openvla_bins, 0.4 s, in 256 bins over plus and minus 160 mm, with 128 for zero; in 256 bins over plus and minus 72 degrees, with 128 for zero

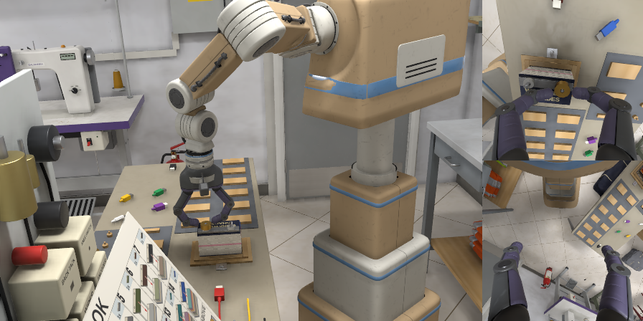R 159 -481 1411, 6 93 37, -79 27 -55, 126, tips 0 -74 146, 0 74 147. L -79 144 1087, 5 92 38, -98 12 -16, 27, tips 0 22 130, 0 -22 131. Base. Camera 623, -6 -92 -38

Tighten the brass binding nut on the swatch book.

128 128 128 128 128 128 255 128 128 128 128 128 128 128 128 128 123 49 96 55 128 128 128 128 128 128 128 128 128
